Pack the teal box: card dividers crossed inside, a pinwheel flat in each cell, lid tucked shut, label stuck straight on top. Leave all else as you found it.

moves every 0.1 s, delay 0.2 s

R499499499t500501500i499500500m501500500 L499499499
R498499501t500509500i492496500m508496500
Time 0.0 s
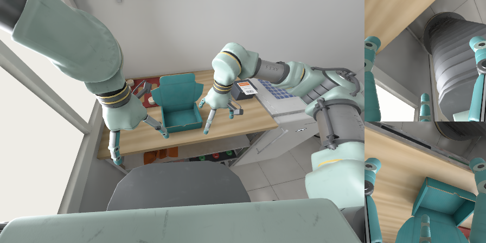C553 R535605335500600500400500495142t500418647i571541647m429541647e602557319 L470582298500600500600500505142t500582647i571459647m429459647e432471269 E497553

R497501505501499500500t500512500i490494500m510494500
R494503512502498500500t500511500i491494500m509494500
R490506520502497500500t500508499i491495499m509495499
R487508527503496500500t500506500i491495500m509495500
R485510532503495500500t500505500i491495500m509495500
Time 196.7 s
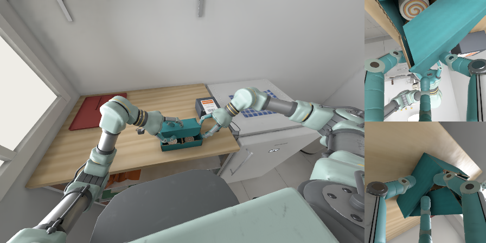C548 R529622342437576487426435484038t500474647i524510646m477514647e622572308 L495608334571566522454520587051t500534646i531484647m472484647e423619283 E485548

L504511493510510505500t500498500e511511492
Rm499496500 L504510492510510504500i497504499
L504510492510509504500t500497499i495502499m504502499
L505508491508508503500t500493498i490504497m508505497
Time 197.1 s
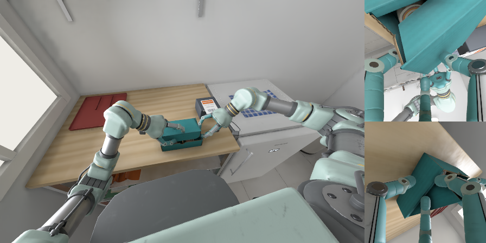C548 R529623342437576487426435484038t500474647i523513647m476514647e623572308 L496612332570568523463506593052t500535647i532484647m472484647e425622281 E485548

Rm500496499 L507506491505506503500m508505497
L508504492501503502500
Rm500495499 L509504493497499502500i497502499m500500501
Rm500495500 L509505493493495500500t500498500i500500501m497498501
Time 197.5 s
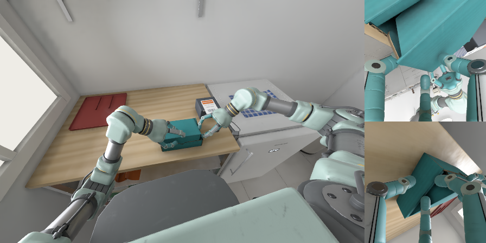C548 R529623342437576487426435484038t500474647i523513647m476514647e623572308 L498615329569569523471496596040t500531646i524486645m479488644e427625278 E485548

L508506494490490498500t500503501i506496502m492495502
R500499499 L506508495488488497500t500504502m493496502
R501498499 L504509497488488497500t500504501e507507494
R504495499 L502509498490490497500t500503501i502499501e507507494
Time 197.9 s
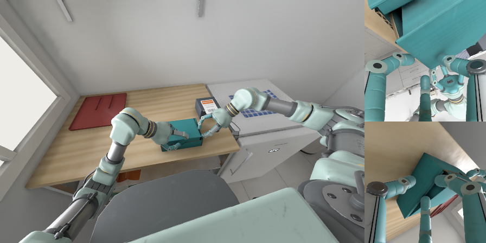C548 R529623342437576487426435484038t500474647i523513647m476514647e622573308 L501617328568570522465504594043t500531646i525485646m475485645e428625278 E485548

R507490500m501495499 L501508499493493498500
R512484501m501499500 L501506499
R516479503m501503500 L500504499498498499500
R520478504501499500500t500502499i498499499m504502499
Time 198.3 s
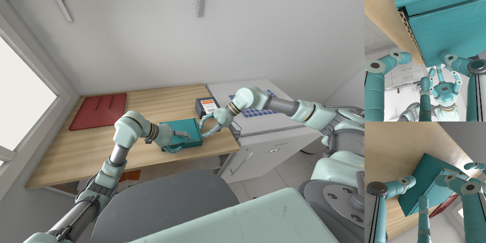C548 R530621342437576486425436484036t500474647i523513647m476510646e623572307 L502620327567571522455515588050t500534647i529483647m472484647e430627276 E485548

R521477506503498501500t500508497i490495496m511497496
R516480510509494503500t500502499i497499499m503500499 L500501499
R507483515516490506500t500507497i490495496m509495496 L499499499
R497488519524485508500t500498502i502502502m496502502 L498494498
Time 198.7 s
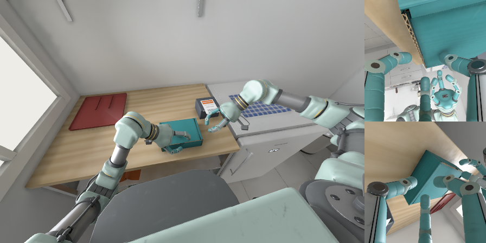C548 R537614344437576487426435482026t500478645i519510645m483510644e626568305 L502620327567570523454515588050t500534647i529483647m472484647e430627275 E485548

R491491522529481509500t500502500i497498499m503498499 L495489498t500500501
R488493524533480509500t500497502i505503503m495503503 L488482496t500491500i496503500m505503500
R487494524535480509500t500498501 L477476494
R486493524536480508500m496502502 L465473491i495503500e463480507
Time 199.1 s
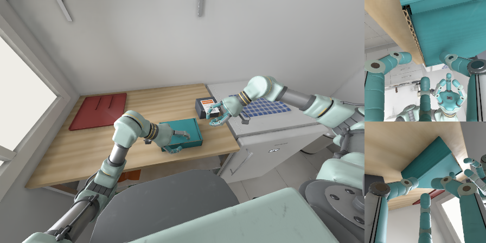C548 R536610351431573496437438453023t500479645i516509644m484509644e627567303 L501618327567571522454516588050t500534647i529483647m472484647e429626276 E485548

R486493524537481507500 L457470489t500495500i495503500m505503500e456478503
R486493525537482505500 L453470488t500497500i495502500e454476500
R487494525538483504500 L453470488t500496499i496502499m504502499e453474497
R487494524538483503500 L458474490t500500499i498501500m502501500e458476496
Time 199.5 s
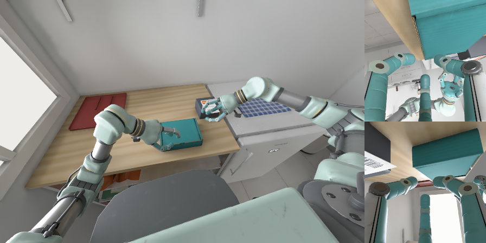C548 R532608360424565508457460419030t500477646i520512646m481511646e626570304 L490610324567571522454516587034t500524647i523487647m478487647e418620278 E485548

R487494525539484502500 L467479492e468481495
R487494524539485500500 L478486494t500501500e480488496
R486494524540487499500
R486494525540488498500
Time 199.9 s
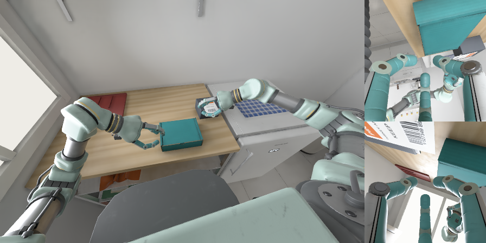C548 R528607369420556519476499403030t500477646i520512647m480511646e624573306 L477602322567571522454516587030t500523646i520488647m480488647e403612277 E485548

R486494525540489497500
R486494525540489496500 L499499499
R486494524540490495500
R486494524540491494500
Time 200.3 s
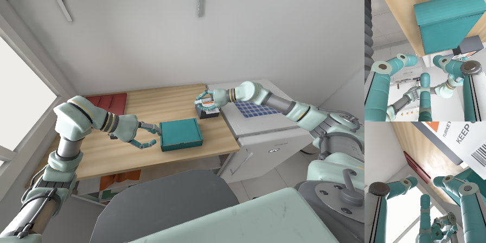C548 R523605378417547531490543410030t500477646i520512647m480511646e621578308 L476601321567571522455516588030t500523646i520488647m480488647e401611276 E485548

R486494524541493493500
R487494524540494492500
R486494524540495491500
R488495521535496492500
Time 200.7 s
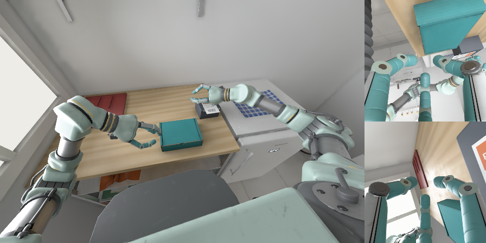C548 R519603387416535542503579439030t500477646i520512647m480511646e617583310 L475601321567571522455516588030t500523646i520488647m480488647e401611276 E485548

R490496516528498493500
R494497510518499496500
hold
R498498501
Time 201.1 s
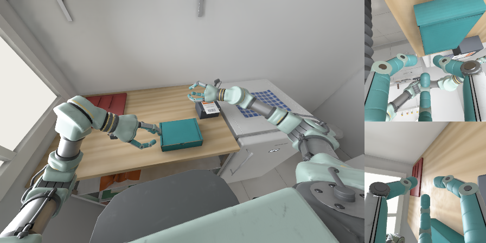C548 R515602394417525550513595473030t500477646i520512647m480511646e612589312 L476601321567571522455516588030t500523646i520488647m480488647e401611276 E485548

R499498499501500500500
hold
hold
B499500499
B493503491
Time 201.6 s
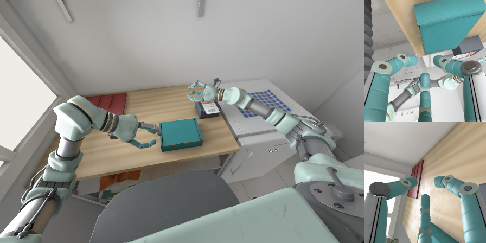C548 R515602395417523551514597478030t500477646i520512647m480511646e611590313 L476601321567571522455516588030t500523646i520488647m480488647e401611276 E485548

B482510476
R500496496 B468517459
B457523444
B449528435
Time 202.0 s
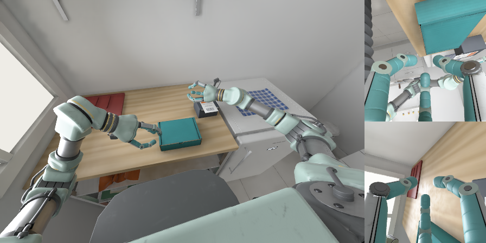C549 R515603394417523550514596477030t500477646i520512647m480511646e611590310 L475601320567571521455517587030t500523646i520488647m480488647e401611274 E485548

B446531429
B446530429
B451527434
B459523445
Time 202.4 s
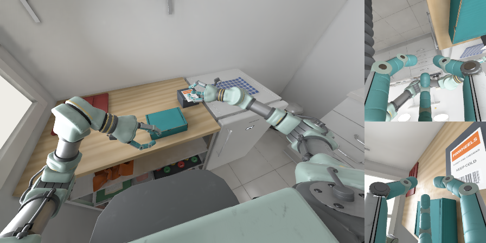C548 R515601395417523551514597479030t500477646i520512647m480511646e610589313 L475600320567571522455516588030t500523646i520488647m480488647e400611276 E485548

B469517459
B482510476
hold
hold
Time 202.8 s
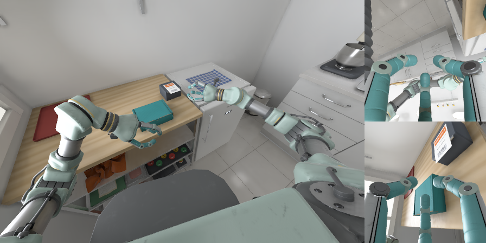C548 R515601396417523551514597478030t500477646i520512647m480511646e610590315 L475601322567570522455516588030t500523646i520488647m480488647e401611278 E485548

hold
hold
hold
hold
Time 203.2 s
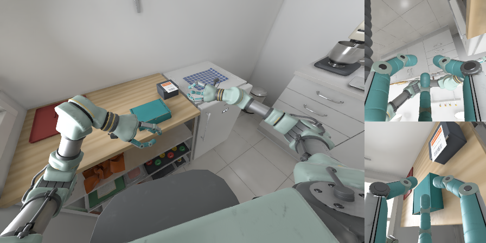C548 R515602396417523550514596478030t500477646i520512647m480511646e610590312 L475601322567571522454517587030t500523646i520488647m480488647e401611276 E485548

L499498497
hold
hold
hold
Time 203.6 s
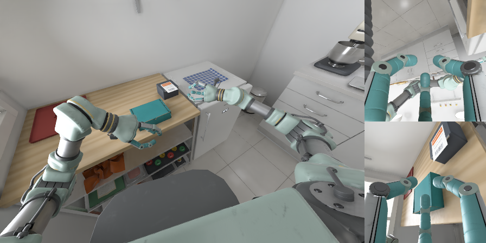C548 R515601395417523551514597478030t500477646i520512647m480511646e611590313 L475601321567571522455516588030t500523646i520488647m480488647e401611277 E485548

hold
hold
R495502504t500501500i498499500m501499500 L495500503500499499500t500499500i497502499m503502499
R489508512t500505498i492496497m507496497 L490501511500497498500t500495498i493504497m507504497
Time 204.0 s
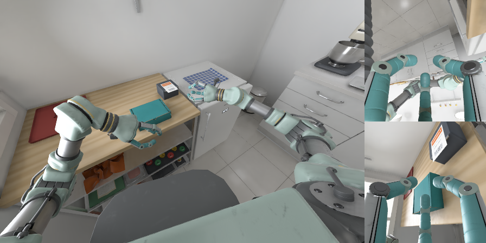C548 R515602395417523550514597478030t500477646i520512647m480511646e611590313 L476601321567571522455516588030t500523646i520488647m480488647e401611276 E485548

R481517524t500502500i497498499m503499499 L482503522499495496500t500499500i497502499m503502499
R474524534t500506498i492495497m508495497 L475505531499493495500i501499501m498499501
R469529540t500499501i500500501m500500501 L470506537498491494500e506510495
R468529541500499499500i503502502m497502502 L468507540498490493500e509510498
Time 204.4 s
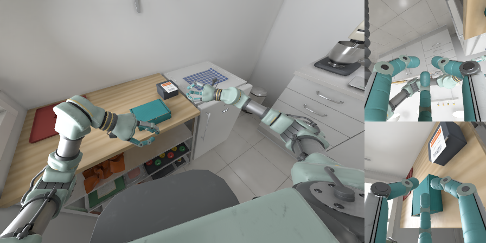C548 R512604399417523551514597478021t500480645i515509645m484509645e606592315 L473601324568569523453517586021t500520645i516491645m485491645e401612276 E485548

R473524534i505503502 L468507541498490493500e511508501
R481517524 L467507542499490493500i501500500e510505503
R489509513 L468507542499490493500e511502506
L468507541498490492500e512500509
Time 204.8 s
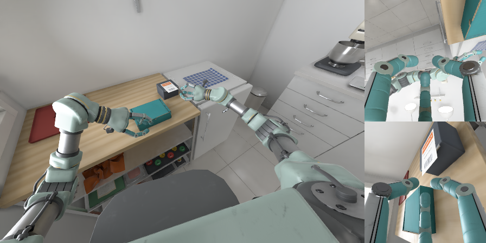C548 R503614412416524549514597478023t500480646i517510646m483510646e588599322 L463603338571565529446524581027t500522646i518489647m481489647e403614274 E485548

L468507541498490492500e512498512
L468506542498491492500e512495515
L467506542498491492500e511491517
L468506542498491492500
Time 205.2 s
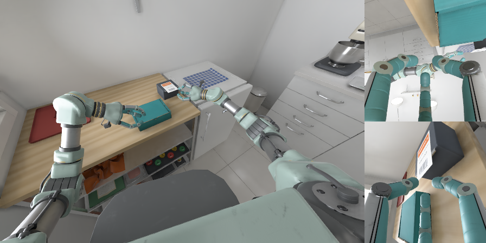C548 R500617416416524550515597478026t500479646i518511647m482510647e583600324 L453606352573559535440531574027t500522646i519489647m481489647e406615276 E485548

L468506541498491492500
L470506538498491492500
L476505531499493494500
L482503522499495496500
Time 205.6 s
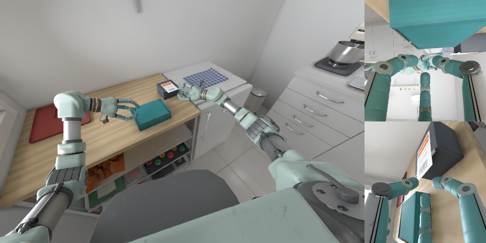C548 R500617416417524550515596478026t500479646i518511647m482510647e583600324 L442609367574553541436539567027t500522646i519489647m481489647e409611282 E485548

L490500512500497498500
hold
L499498500
hold
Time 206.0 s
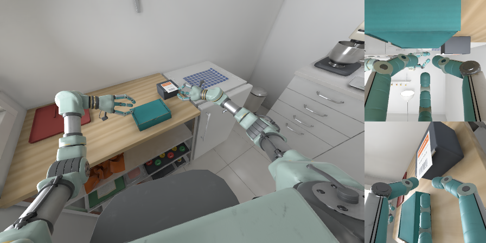C548 R500617416417524550515596478026t500479646i518511647m482510647e583600324 L435611376575549545435544562027t500522646i519489647m481489647e410606286 E485548

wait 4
R501497499 L501498498
hold
hold
hold
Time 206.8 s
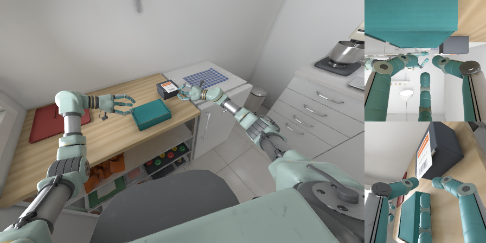C548 R500617416417524550515596478026t500479646i518511647m482510647e583600324 L435610376575549545434543562027t500522646i519489647m481489647e410606286 E485548

hold
R496499501t500501500i499499499m502499499
R492499503t500504498i494496497m506496497
R484500508t500501500i499499500m501499500
R480500511t500503499i495497498m505497498
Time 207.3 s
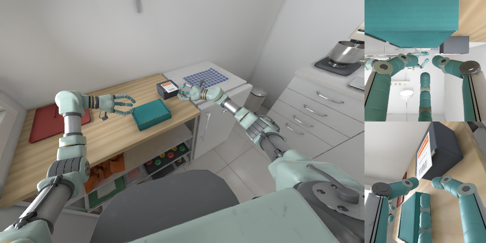C548 R500617417417524550515596478024t500480646i517510646m483510646e582600324 L435610376575549545434543562027t500522646i519489647m481489647e410607286 E485548

R479501512t500506497i492495496m508495496
R481501510t500501501i501500501m499501501
R484501508501500500500t500500501i500500501m500500501
R487501506t500498502i503502503m497502503
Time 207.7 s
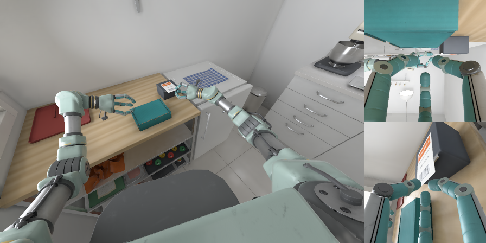C548 R494618421416524549514597478010t500485644i511506643m490506643e575599327 L435610376575549545434544561027t500522646i519489647m481489647e410607286 E485548

R488500504t500503501i503501504m501499502
R488500503i504501505m502499501
R489499502t500504500m503498500
Rt500505500i503500504m504497500 L498500500
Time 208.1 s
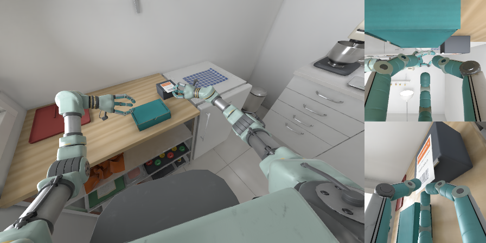C548 R490619423417523550514597479009t500485646i504505641m487507647e568599329 L434610377575549545434543562027t500522646i519489647m481489647e409607287 E485548

Rt500505500i497498501m504498500
R502497497500500500500t500504500i496497500m504498500
Rt500499500i495497500m505497500
R502496498t500499500i495497500m506496499
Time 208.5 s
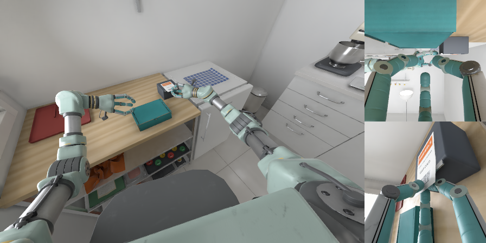C548 R488619424416523550515597479005t500490647i509505647m491506647e567598329 L435611376575549545434544561027t500522646i519489647m481489647e411606286 E485548

R502495498t500505498i495497497m507496496
R502494498t500510496i491495493m511494492
R502492497t500513494i488493490m515492489
R503488495m513493490
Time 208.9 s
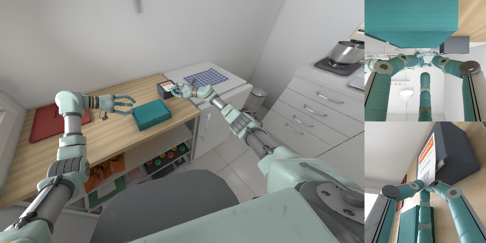C548 R488618424416523549514597479001t500490647i506503647m493504648e566598330 L435610376575549545434543562027t500522646i519489647m481489647e410607286 E485548

R505483493t500512494i488493492m514492491
R506478491t500511494
R506474489
R506470487
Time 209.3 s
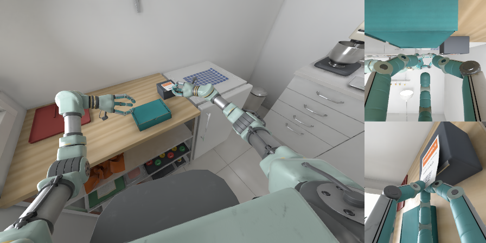C548 R489615423416523550514597479000t500492646i505503645m494504646e569597330 L435610376575549545434543562027t500522646i519489647m481489647e410607286 E485548

R505468484
R502470480
R492476472498500499500
R482483464
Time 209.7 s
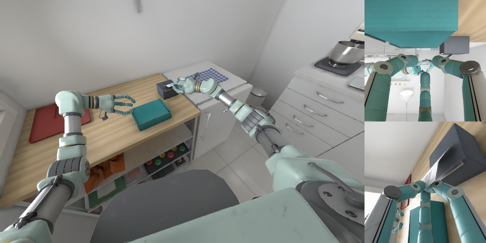C548 R491606419416524550515597479000t500492646i505503646m494504646e577594329 L435610376575549545434544562027t500522646i519489647m481489647e410607286 E485548

R472489457497500498500
R467495452496500498500e505495500
R465497450495501498500e496506499
R464500449495501498500
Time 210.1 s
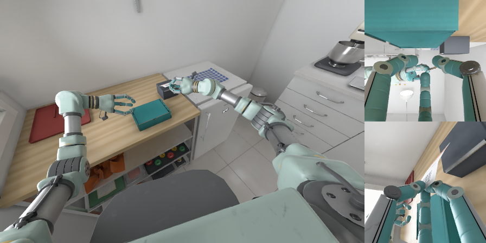C548 R485601408417526549516596477000t500492646i505503646m494504646e585589329 L435610377575549545434543562027t500522646i519489647m481489647e410607286 E485548

R465501450496501497500
R465502451496501497500
R466504452496501497500
R467505454496501497500
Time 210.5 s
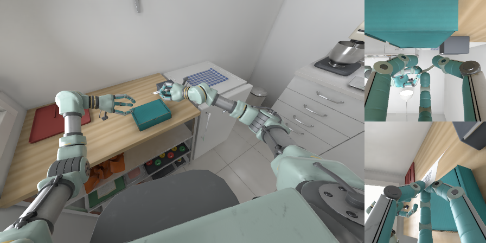C548 R474601391418531548519594471000t500492646i505503646m494504646e583592328 L435610377575549545434543562027t500522646i519489647m481489647e410607286 E485548

R473504462497501498500
R481503472497501498500
R490502483
hold
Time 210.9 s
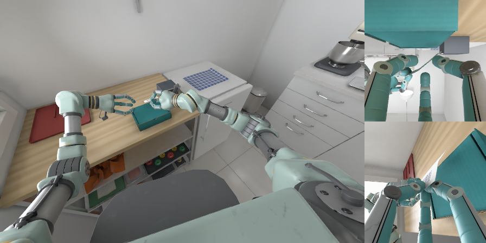C548 R464603377420536548521592467000t500492646i505503646m494504646e576599327 L435610377575549545434544562027t500522646i519489647m481489647e410607287 E485548

hold
hold
hold
R500498499
R500499499
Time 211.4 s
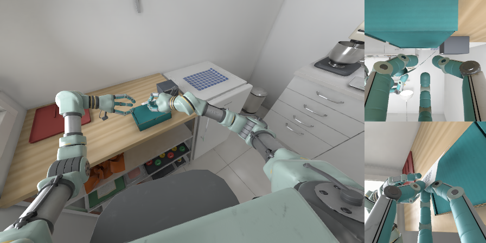C548 R462604374420537548522591465000t500492646i505503646m494504646e574600327 L435610377575549545434544562027t500522646i519489647m481489647e410607287 E485548

R500501499
R499504499500501500500
R499507500
R499509500
R500509499500501500500
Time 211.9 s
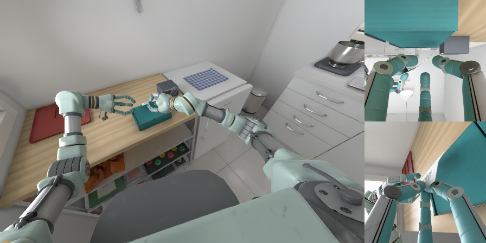C548 R462605374421537548522591465000t500492646i505503646m494504646e574601327 L435610377575549545434544562027t500522646i519489647m481489647e410607287 E485548

R500509498 L501498499
R501509496499501499500 L505499501
R502509495497500498500 L510500505
R503509494496500498500 L518502510
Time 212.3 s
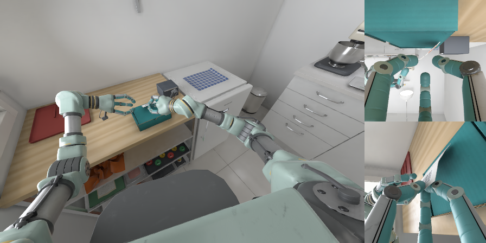C548 R461609375421537549522591465000t500492646i505503646m494504646e573603325 L435610377575549545434544562027t500522646i519489647m481489647e410607287 E485548

R504509494496500498500e502496502 L524504514
R504510494496500497500e502496502 L529505517
R504510495495500497500 L529506517
R503510495495500497500 L525506514
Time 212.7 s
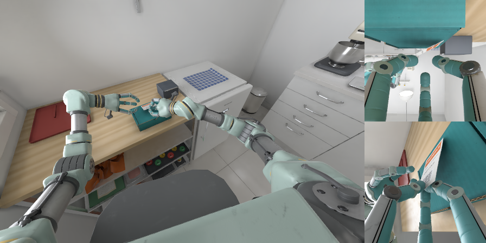C548 R462612373422541547524589461000t500492646i505503646m494504646e574604325 L440612380575549545434544562027t500522646i519489647m481489647e414606289 E485548

R502509496495500497500 L518508510
R501508496 L510509505
R501507497497500498500 L505510502
R501506497497500498500 L501510499
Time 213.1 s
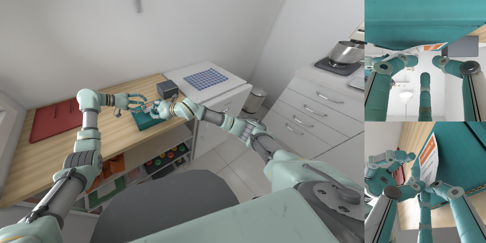C548 R463616372424547545527586456000t500492646i505503646m494504646e574603325 L448615385575549545434544562027t500522646i519489647m481489647e419605292 E485548

R501504498 L500509499
L500506498
R500500498 L500504498
L500502498
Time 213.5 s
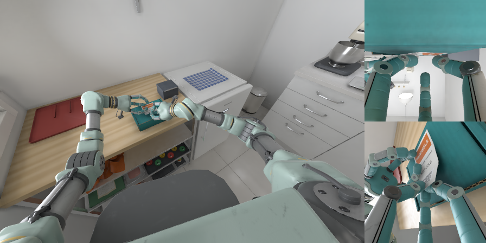C548 R463618371425549543528584454000t500492646i505503646m494504646e574603326 L449618386575549545434544562027t500522646i519489647m481489647e421606292 E485548

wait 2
Rt500508496i491494494m510494494 Lt500501501
Rt500503499i497498498m504498498 Li502502500
Rt500499500i501500500m499500500 Lt500502501
Rt500498500i502501500m498501500
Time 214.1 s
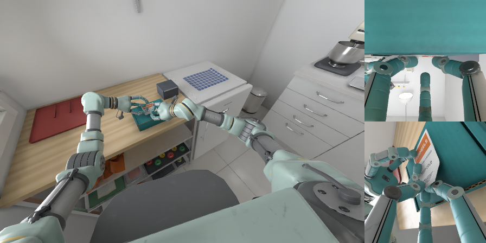C548 R463619371425549543529584454000t500492646i505504646m494504646e574603326 L449619386575549545434544562027t500521646i518488646m481489647e421606292 E485548

Rt500497500i503502500m497501500
Rt500496500i503502500m496502500
Rt500492500i509505500m491505500 Lt500503501
Ri510505500
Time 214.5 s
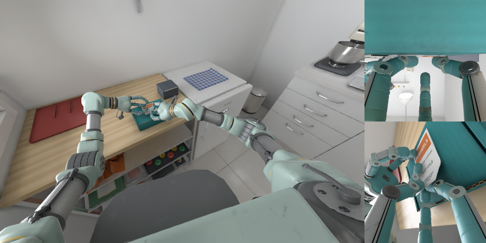C548 R463619371425549543528584454004t500489647i507505646m492505647e574603326 L449619386575549546434543562026t500521646i519489646m481489647e421606292 E485548

Ri511505500
Ri510504501m498501500
Lt500503501i500499500
R501499500i507502502
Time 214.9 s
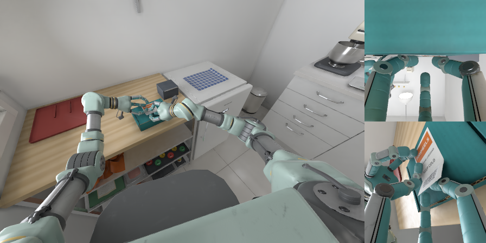C548 R463619371424549543528584454020t500482647i514510645m484510647e574603326 L449619386575548546434543562027t500521646i519490646m481489647e421606292 E485548

R501498500
R501497500i506501502 Lt500504501
R501496500
R502496499i505500502
R502497497i501499501
